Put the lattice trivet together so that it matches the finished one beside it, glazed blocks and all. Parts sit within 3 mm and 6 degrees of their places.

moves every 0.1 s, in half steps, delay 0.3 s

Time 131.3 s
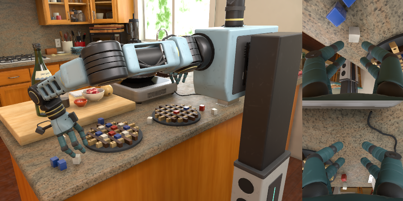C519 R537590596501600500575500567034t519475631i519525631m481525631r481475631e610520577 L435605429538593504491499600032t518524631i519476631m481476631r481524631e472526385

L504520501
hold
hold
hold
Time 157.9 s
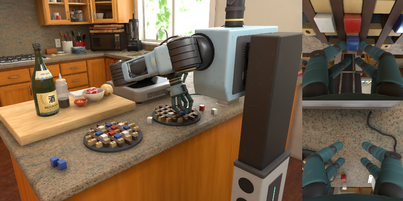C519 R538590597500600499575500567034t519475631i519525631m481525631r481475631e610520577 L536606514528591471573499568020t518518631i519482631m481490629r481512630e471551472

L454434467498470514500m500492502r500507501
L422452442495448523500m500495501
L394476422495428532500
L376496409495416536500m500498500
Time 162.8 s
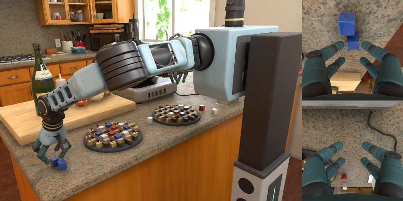C519 R537590596501600500575500567034t519475631i519525631m481525631r481475631e610520577 L411610429474593527429500430030t518523631i519477631m481477631r481523631e483526376

Lt500494498i500509497m500508498r500493498
Lt500489495i500517493m500515494r500486494
Lt500488495i500519492m500515493r500485494
Lt500491496i500515494m500508496r500492497
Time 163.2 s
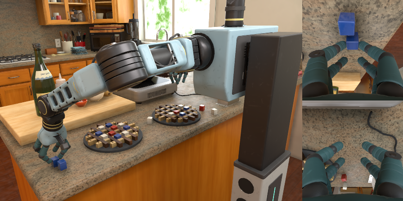C519 R537590596501600500575500567034t519475631i519525631m481525631r481475631e610520577 L411610429474593527429500430020t518518632i519481632m481483631r481518631e483526376

L502488498t500492497i500513495m500501500r500499500
L504472501t500494498i500512496m500498501r500501501
L511440506498506502500i500511496r500502501
L522412517494514501500e522498485
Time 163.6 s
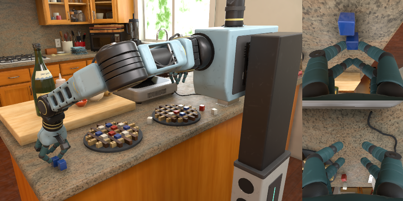C519 R537590596501600500575500567034t519475631i519525631m481525631r481475631e610520577 L411610429474593527429500430017t518516631i519483631m481494626r481507627e483526376

L548406542483538504500t500494498i500510496m500499500
L575418566475560504500r500501500
L595448585467578503500
L602472592467584503500
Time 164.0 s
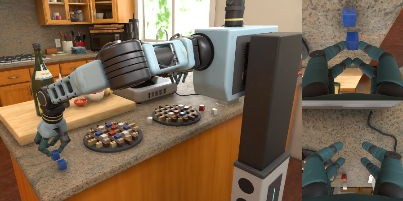C519 R537590596501600500575500567034t519475631i519525631m481525631r481475631e610519577 L413602430474593526426499432018t518517631i519483631m481492627r481509628e486525374

L603490594467588501500t500493498i500512496m500501500r500499500
L605500594470590498500i500513495m500502499r500498499e446512538
L607504595472592496500t500492497
L607504595475592494500
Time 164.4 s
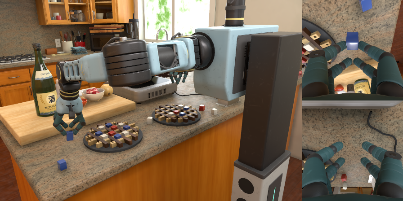C519 R537590596501600500575500567034t519475631i519525631m481525631r481475631e610519577 L425592441480596520408489461018t518516631i519482631m481492627r481509628e486524374

L608504593475592492500t500493498i500512496
L605502594477592489500
L606504592480592487500
L606504592484592485500
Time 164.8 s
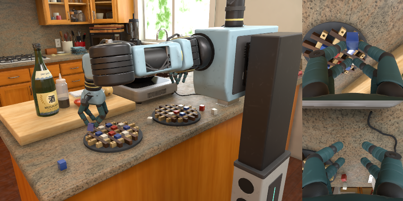C519 R537590596501600500575500567034t519475631i519525631m481525631r481475631e610520577 L445592459489599510403488523017t518516631i519483631m481493627r481508627e476526382

L606504592487590482500
L606502592489590480500m500499501r500500501e448526634
L606502592489590478500
L606502592491590478500i500511496r500501500
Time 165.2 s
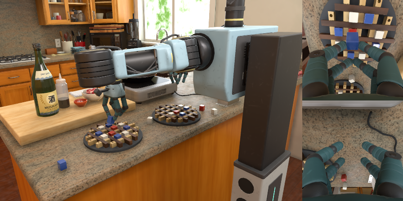C519 R537590597501600500575500567034t519475631i519525631m481525631r481475631e610520577 L463593475499600499430500572018t518517631i519483631m481493627r481508627e463531399

L606504592494590475500r500501500
L606504592496588473500t500494498i500510497m500499500r500502500
L604504590498588469500
L604504590501588468500i500509497
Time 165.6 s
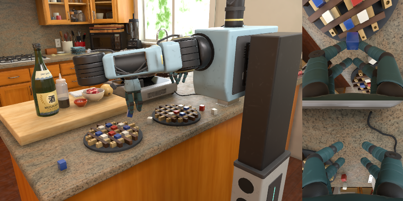C519 R537590596501600500575500567034t519475631i519525631m481525631r481475631e610520577 L482593491508599490479512597018t518517631i519483631m481492628r481508628e455536423

L604506590503586464500i500510496
L600512588505582464500t500493498i500512496m500501500r500499500
L583530571506566471500t500493497m500502499r500498499
L557544549507546479500
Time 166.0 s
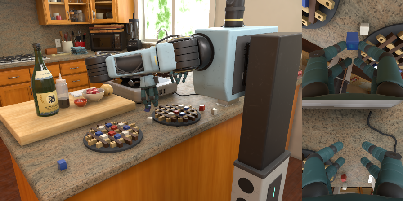C519 R537590597501600500575500567034t519475631i519525631m481525631r481475631e610520577 L500594507517596479534514593018t518517631i519483631m481491628r481510628e457540449

L531538525506524487500
L511522510t500492497i500513495r500498499
L500508500502502498500t500491497i500515494m500503499r500496499
Lt500490497i500516494m500504499
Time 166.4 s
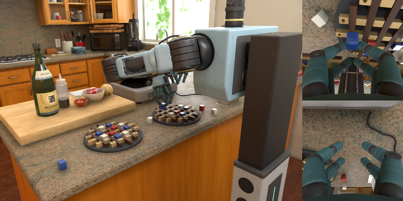C519 R538590597500600499575500567034t519475631i519525631m481525631r481475631e610520577 L515598520524593472571503570018t518517630i519483631m481492627r481509627e466545467

Lr500496499
Lr500497499
L500498498t500491497i500515494m500502499r500498499
Lt500492498i500513495m500500499r500500499
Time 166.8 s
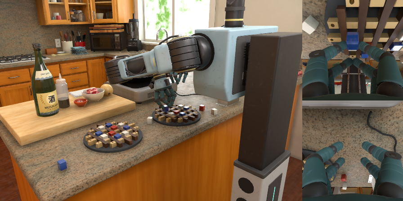C519 R538590597500600499575500567034t519475631i519525631m481525631r481475631e610520577 L517601521525593472575500566017t518516630i519483631m481494627r481507627e468547469

L499498496t500493498i500512496m500499500r500501500
Lt500494498i500511496r500501501
Lm500499501r500501501
Lm500499501r500501501
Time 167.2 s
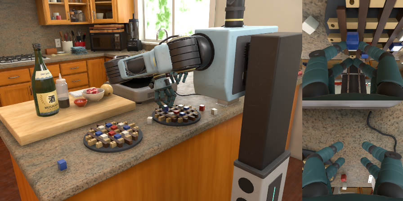C519 R538590597500600499575500567034t519475631i519525631m481525631r481475631e610520577 L517601522525593472575500567017t518516631i519483631m481494627r481507627e468547469

Li500510496r500501500
Lm500499500
L501502496502500500500
L503506496504500503500
L503510494
L503512496504500503500t500492497i500513495m500502499r500498499
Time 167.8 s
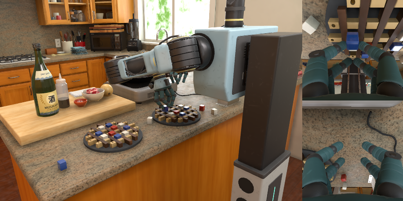C519 R538590597500600499575500567034t519475631i519525631m481525631r481475631e610520577 L516601521525593472574500567018t518517631i519483631m481492628r481509628e468547469

L501512496m500503499
L501512496r500497499
L501514496i500514495
L500514498
